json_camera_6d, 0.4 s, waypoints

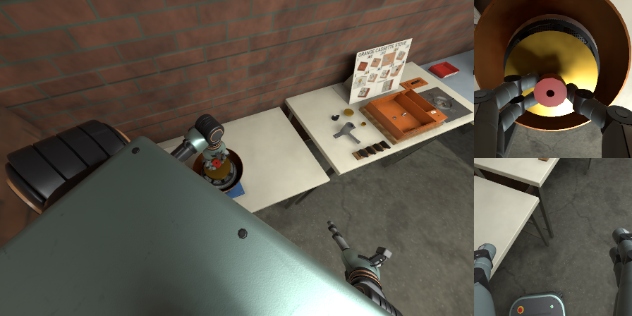R 359 259 547, 42 -16 89, 77 59 -26, 126, tips 0 -75 145, 12 74 147, -12 74 147. L -85 22 756, 0 49 87, 87 -43 24, 25, tips 0 20 145, 12 -23 146, -12 -21 146. Base. Camera 916, 0 -49 -87
{"right": {"position": [0.359, 0.259, 0.547], "rotation": [0.486, -0.793, -0.368, 0.765, 0.589, -0.259], "gripper": 0.126, "thumb": [0.000, -0.075, 0.145], "index": [0.012, 0.074, 0.147], "middle": [-0.012, 0.074, 0.147]}, "left": {"position": [-0.085, 0.022, 0.756], "rotation": [-0.496, -0.759, 0.423, 0.868, -0.435, 0.238], "gripper": 0.025, "thumb": [0.000, 0.020, 0.145], "index": [0.012, -0.023, 0.146], "middle": [-0.012, -0.021, 0.146]}, "base": [0.000, 0.000, 0.000]}

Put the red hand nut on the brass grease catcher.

{"right": {"position": [0.359, 0.259, 0.547], "rotation": [0.486, -0.792, -0.369, 0.765, 0.590, -0.258], "gripper": 0.126, "thumb": [0.000, -0.075, 0.145], "index": [0.012, 0.074, 0.147], "middle": [-0.012, 0.074, 0.147]}, "left": {"position": [-0.085, 0.024, 0.758], "rotation": [-0.495, -0.759, 0.423, 0.869, -0.434, 0.238], "gripper": 0.010, "thumb": [0.000, -0.002, 0.136], "index": [0.012, -0.004, 0.139], "middle": [-0.012, -0.004, 0.140]}, "base": [0.000, 0.000, 0.000]}
